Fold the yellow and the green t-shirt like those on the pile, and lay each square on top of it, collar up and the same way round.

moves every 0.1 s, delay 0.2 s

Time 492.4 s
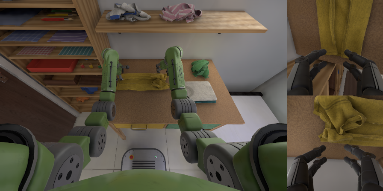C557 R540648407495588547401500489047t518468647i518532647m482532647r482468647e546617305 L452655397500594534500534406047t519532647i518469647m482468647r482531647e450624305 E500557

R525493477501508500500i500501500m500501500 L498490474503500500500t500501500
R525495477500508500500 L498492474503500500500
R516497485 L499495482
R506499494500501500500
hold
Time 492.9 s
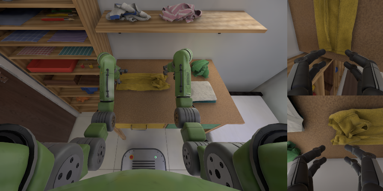C557 R550645398500588548400500500049t518468647i518532647m482532647r482468647e549621297 L451651387500592539500539408050t519533647i518467647m482467647r482533647e450630295 E500557

L499501501500500500500
hold
L500499498
hold
hold
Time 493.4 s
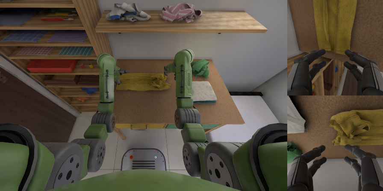C557 R551646397500588548400500500049t518468647i518533647m482533647r482468647e549621296 L451651387500592539500539408050t519533647i518467647m482467647r482533647e450630294 E500557

R500500497 L508500494501506502500
R500501495500499500500 L517501490502511504500
R500502493500498500500 L521501487503514505500
R501502492501498500500 L521501486503514505500
R501502492501498500500 L521501487502514505500
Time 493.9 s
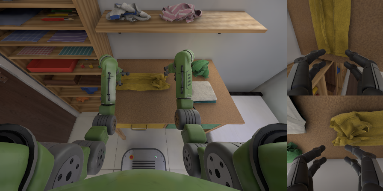C557 R551646396499588548400500499049t518468647i518533647m482533647r482468647e549622295 L457651384501591542486541410050t519533647i518467647m482467647r482533647e452632290 E500557

R500501493500498500500 L521501487502514505500
R500502494500498500500 L520501488502514504500
R500502494500498500500 L520501488503514504500
R500502493500498500500 L520501487503514504500
R500502493501498500500 L521501487502514505500t500499500i500501500m500501500r500499500
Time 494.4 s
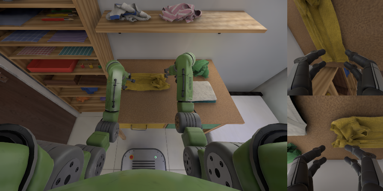C557 R551648393498587549400500495049t518468647i518533647m482533647r482468647e550624292 L468652378504589545460543419050t519533647i518467647m482467647r482533647e455636284 E500557

R500502493501498500500 L520501487502513505500
R500502493 L520501487503513504500
R501502493500498500500 L521501487503514504500
R501502493 L520501488502514505500
R500502493500498500500 L520501487502514505500
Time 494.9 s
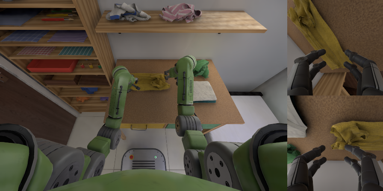C557 R551649390496587549400500492049t518468647i518533647m482533647r482468647e550626288 L479653371508587548438542434048t519532647i518468647m482468647r482532647e457639278 E500557

R500502493500498500500t500501500i500499500m500499500r500501500 L520501487503514504500
R500501493501498500500 L520501487503514504500
R500502493501498500500 L520501487502514505500
R500502494500498500500 L520500488502514505500
R500502494500498500500 L520501488502514504500
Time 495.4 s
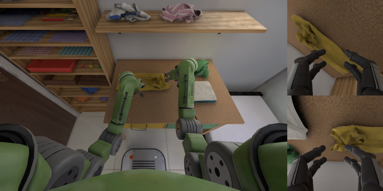C557 R551651386494587550401500488047t518468647i518532647m482532647r482468647e550628285 L491653365513586549418537457048t519532647i518468647m482468647r482532647e459641273 E500557

R500502493500498500500 L520502487503514504500
R500502493 L520501487503514504500
R500502493501498500500 L520500487503513505500
R500502493 L520500488502513505500
R500502493500498500500 L520501488502514504500
